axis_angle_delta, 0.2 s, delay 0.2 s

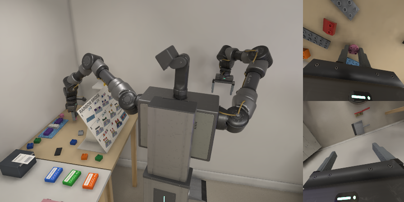R 563 -205 248, 0 0 -100, 0 100 0, 110. L 249 778 34, 0 0 -100, -89 -45 0, 30. Base. Camera -839 -133 833, 85 26 -45, 30 -95 1

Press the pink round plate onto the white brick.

right position: 0.0 0.0 0.0; rotation: 0.85 -0.31 -0.41 0.1
left position: -5.9 3.9 3.3; rotation: -0.05 0.00 -1.00 9.1; gripper: 0.0
base: 0.0 0.0 0.0
